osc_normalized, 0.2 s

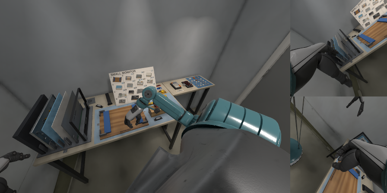R 359 -289 221, 0 0 -100, 43 90 0, 16, tips 15 31 124, 21 62 126, 4 62 125. L 461 141 311, 16 -7 -98, -89 42 -17, 96, tips 15 12 123, 21 -106 124, 4 -106 125. Base. Head -49 40. Camera 82 -65 734, 50 -58 -64, -76 -65 0

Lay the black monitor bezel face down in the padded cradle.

[0.000, 0.000, 0.000, 0.000, 0.000, 0.000, 0.67, 0.000, 0.000, 0.000, 0.000, 0.000, 0.000, 0.000, 0.000, 0.000, 0.000, 0.000, 0.000, 0.000, 0.000, 0.000, -1.00, 0.000, 0.000, 0.000, 0.000, 0.000, 0.000, 0.000, 0.000, 0.000, 0.268, -0.005, -0.060, 0.000, 0.000]
